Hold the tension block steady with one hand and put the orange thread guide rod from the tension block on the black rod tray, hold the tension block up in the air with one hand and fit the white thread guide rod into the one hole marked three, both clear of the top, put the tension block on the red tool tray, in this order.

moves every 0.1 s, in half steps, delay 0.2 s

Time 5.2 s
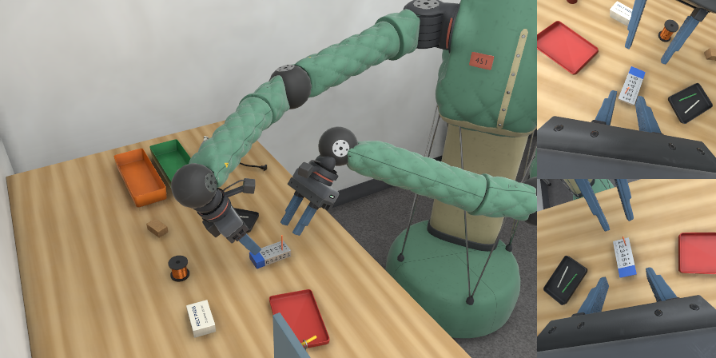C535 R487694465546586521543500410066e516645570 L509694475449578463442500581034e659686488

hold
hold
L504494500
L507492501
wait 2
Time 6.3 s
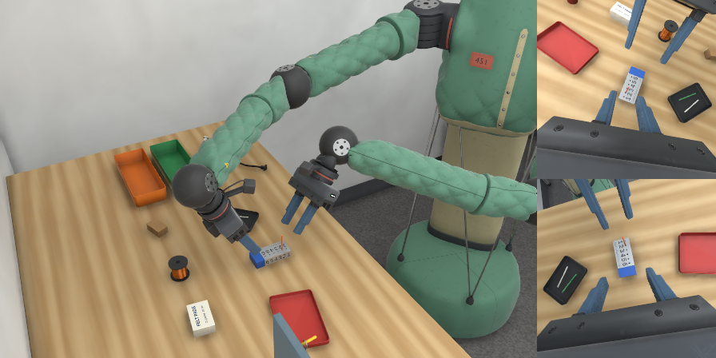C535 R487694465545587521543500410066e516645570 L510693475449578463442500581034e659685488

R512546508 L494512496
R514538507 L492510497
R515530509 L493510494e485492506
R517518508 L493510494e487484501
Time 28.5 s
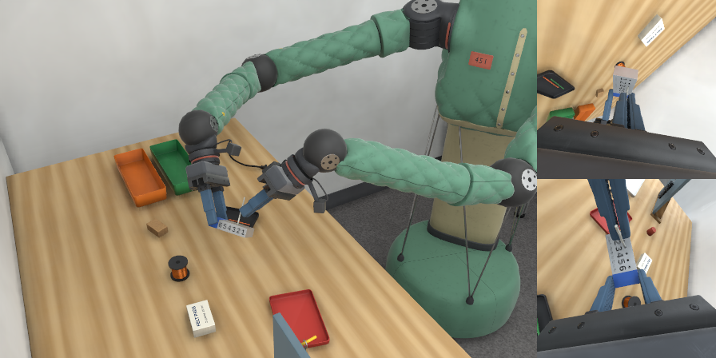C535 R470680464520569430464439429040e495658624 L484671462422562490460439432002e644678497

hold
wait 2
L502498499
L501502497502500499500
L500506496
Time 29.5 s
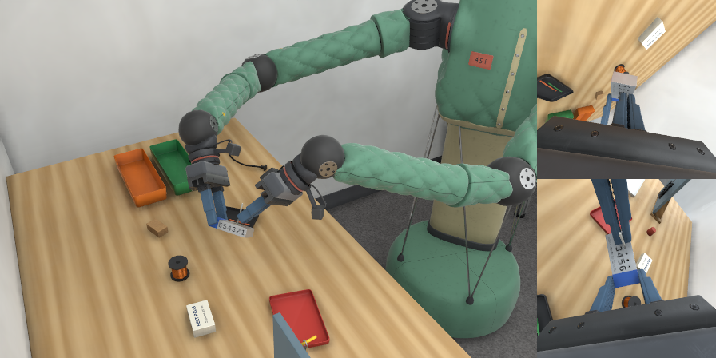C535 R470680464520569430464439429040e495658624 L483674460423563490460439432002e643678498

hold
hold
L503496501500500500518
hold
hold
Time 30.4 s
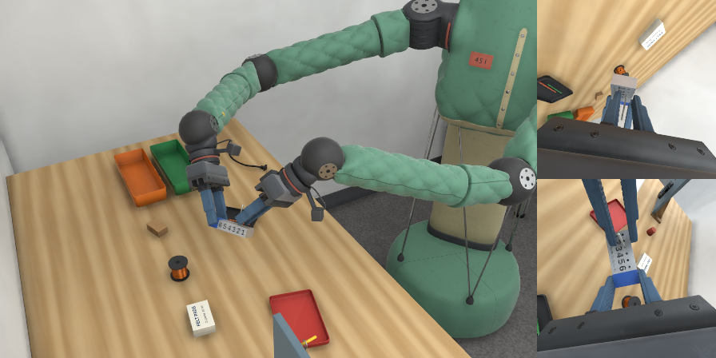C535 R470680464520569430464439429040e495658624 L483674459423563490460439432020e643678498

L523478508
R504494500499502498500 L533470512
R511498495503506497500 L548466516
R518500490506510493500 L561466519500500500540
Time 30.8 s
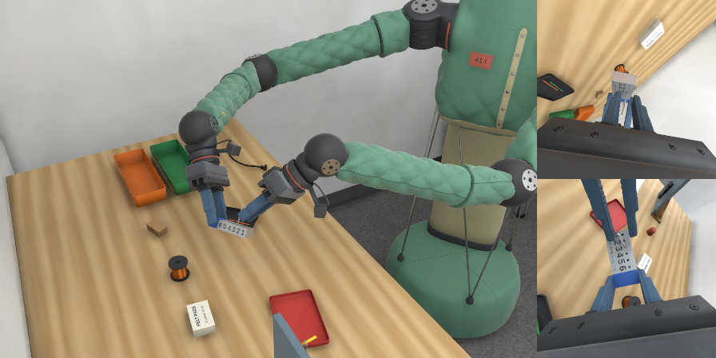C535 R470680464520569430464439430040e495658624 L486671461423563490460439432020e646679495

R528504479509516490500 L578468523500500500540
R535508474511522484500 L588468527500500500540
R539510470514526483500 L591470528500502500540
R542510467514528481500 L592468532500502500521
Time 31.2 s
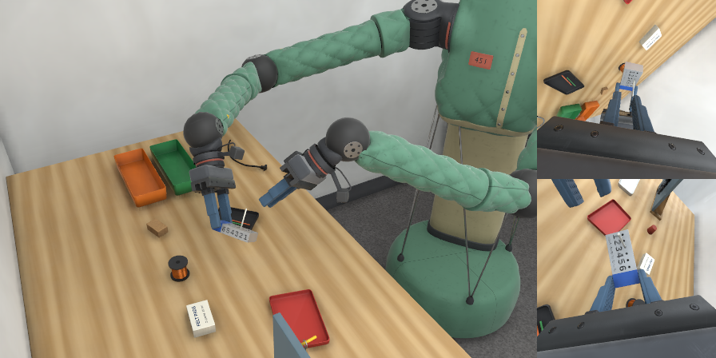C535 R475682461518571432453446430040e496657620 L501665465423562489460439431038e657686490

R544514466515530480500 L594470531
R543512468515530480500 L590472531
R545510468515530480500 L577476526
R545512468514528481500 L558480518
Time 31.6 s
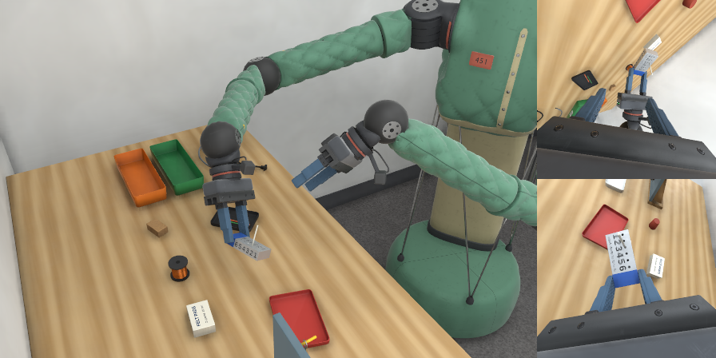C535 R482685454514576437434460437040e497657614 L518659471422562490460439432070e667692486

R543514468514528481500 L533486512
R544514466515528480500 L514492507
R544514466514526483500e526498434
R546520465512524486500
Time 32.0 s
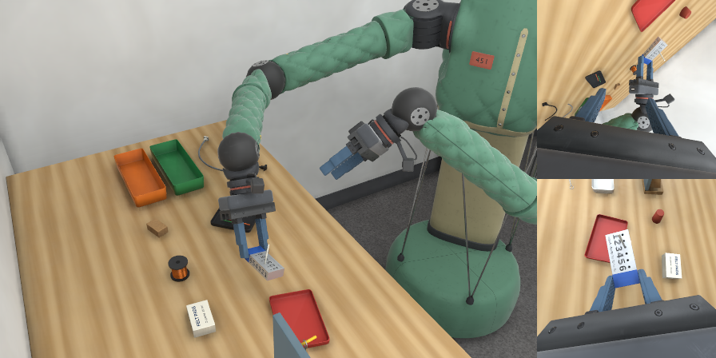C535 R491689447513581443416478450040e500656604 L530656475422562490460439432070e675695483

R545526468510520487500
R548530466508516488500
R547532467507514491500
R542532471504512494500 L504498500
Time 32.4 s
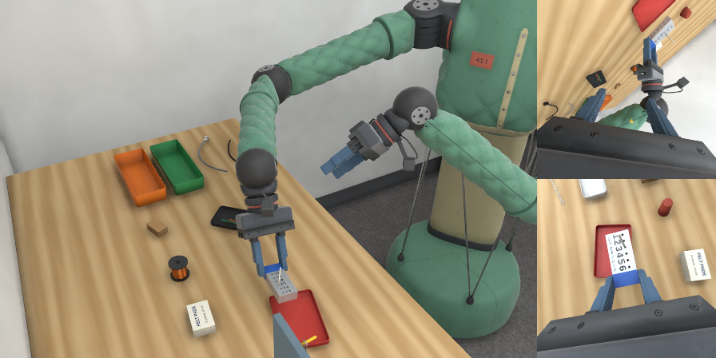C535 R502696438513585449406494466040e506656591 L531656475423563490460439432070e675695483

R532524478503508497500
R521514484503506497500 L503496501
R514504492
hold
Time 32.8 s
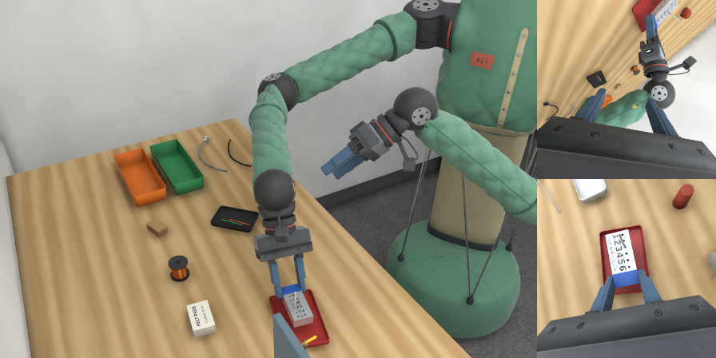C535 R509702432513586451404499473040e509659586 L531656475423563490459439432070e675695483

hold
hold
hold
hold
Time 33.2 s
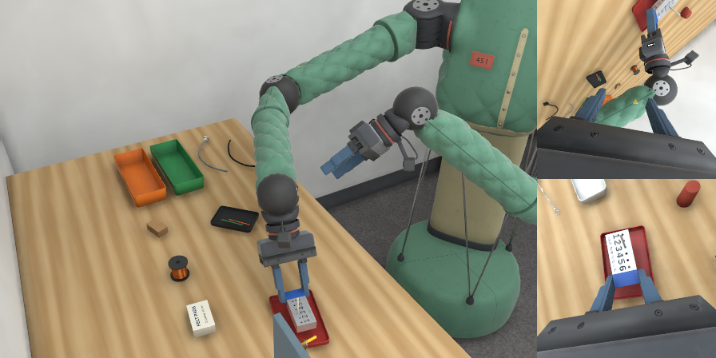C535 R510703431513587452403501474040e510659585 L531656475423563490459439432070e675695483

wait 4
L503496503
hold
hold
R503502503
R503510503
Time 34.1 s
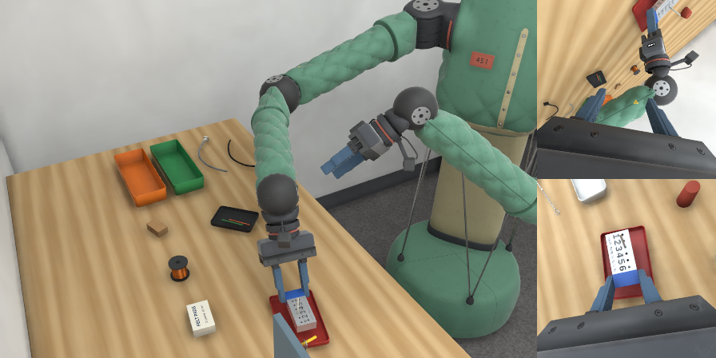C535 R510703431513587452403501474040e510659585 L531656475423563490459439432070e675695483

R503516501
R503518501
R503514501
R501506502
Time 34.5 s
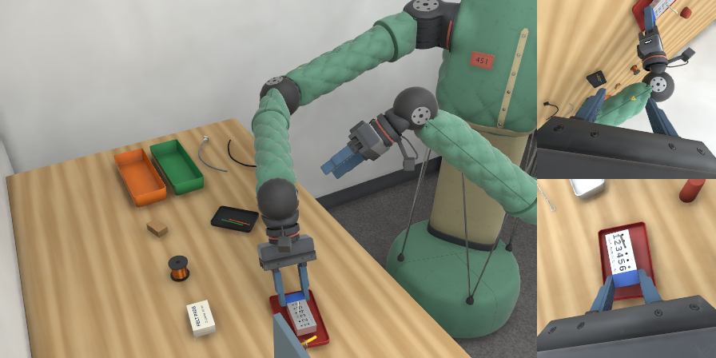C535 R510708431513587452403501474040e510661585 L531656475423563490459439432070e675695483

R503500501 L503496503
hold
R503498501
hold
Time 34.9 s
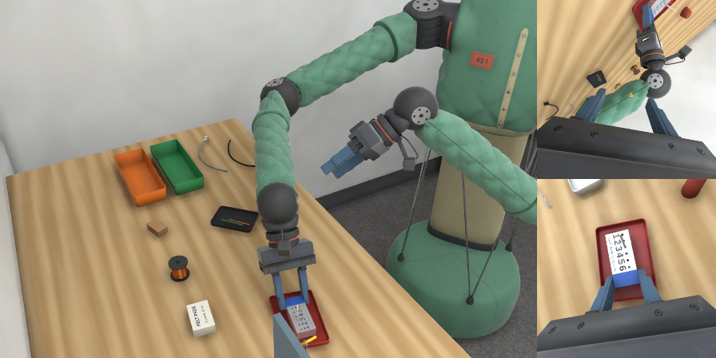C535 R510709431513586451403500474040e510662585 L531656475423563490460439432070e675695483

hold
R503498501502500499510
R503498501502500499509
hold
hold
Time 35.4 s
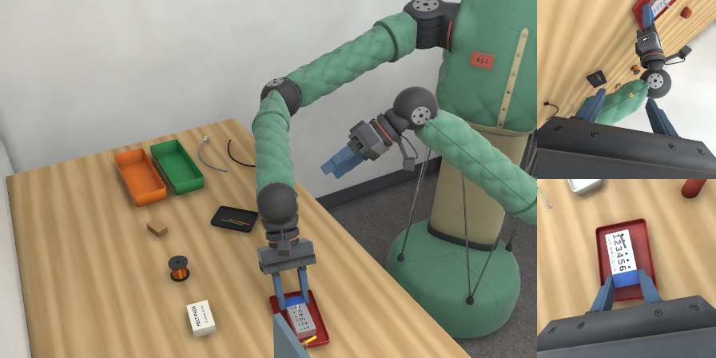C535 R510709431514587452403501474050e510662585 L531656475423563490460439432070e675695483

R503492503
R502488506
R498478512
R495468518 L503496501
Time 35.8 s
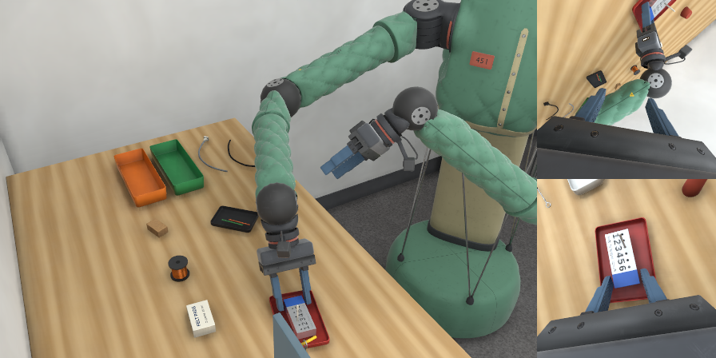C535 R510709431514587452403501474049e510662585 L531656475423563490459439432070e675695483

R489454524498500501521
R481436532
R473424538
R465418541 L503496501
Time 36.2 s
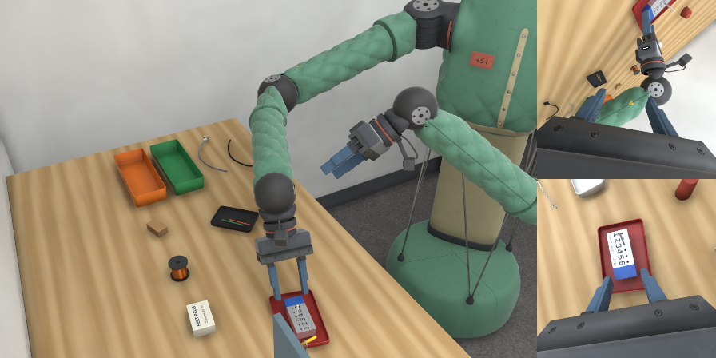C535 R508703435513586452403501474049e507659589 L531656475423563490459439432070e675695483

R468426538
R474436531
R487460521
R495480509
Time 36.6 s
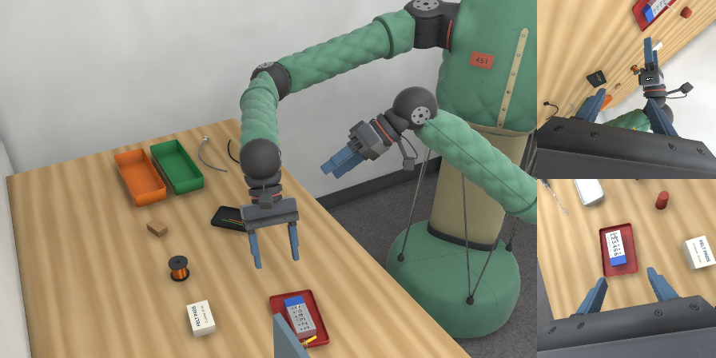C535 R500686444513586451403500474070e502651597 L531656475423563490460439432070e675695483

R501490502
R503494501 L504496500
hold
hold
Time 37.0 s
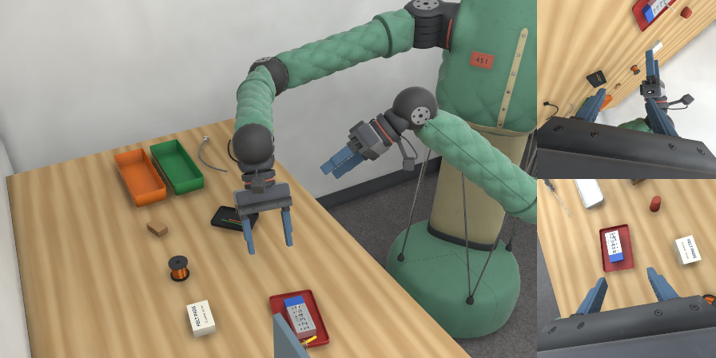C535 R498682446514586452403501474070e501651598 L530656475423563490459439432070e675695483

hold
L503496501
hold
R504496500
R504496500
hold
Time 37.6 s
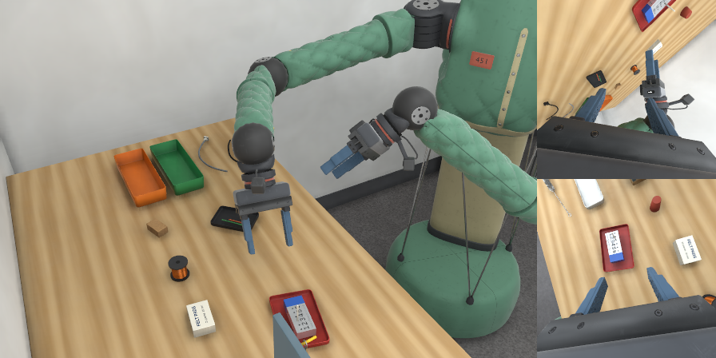C535 R499682446514586452403501474070e501651598 L531656475423563490459439432070e675695483

hold
hold
hold
hold
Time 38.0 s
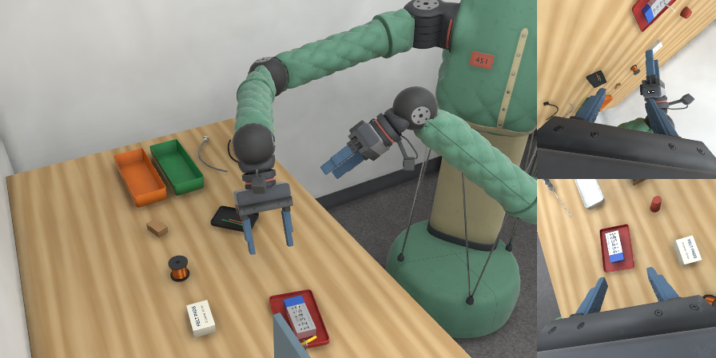C535 R499682445514586452403501474070e502651598 L531656475423563490460439432070e675695483

hold
hold
hold
hold
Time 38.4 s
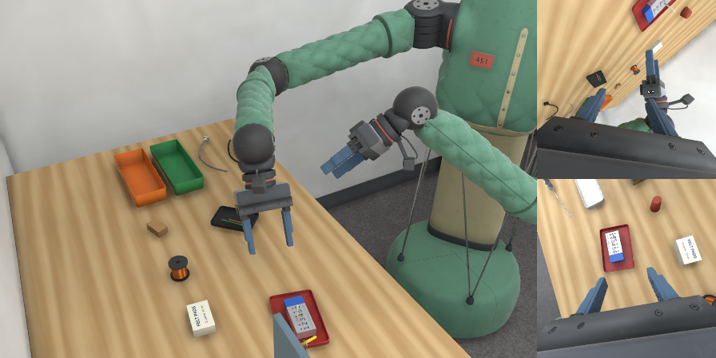C535 R499682445514586452403501474070e502651598 L531656475423563490460439432070e675695483

done
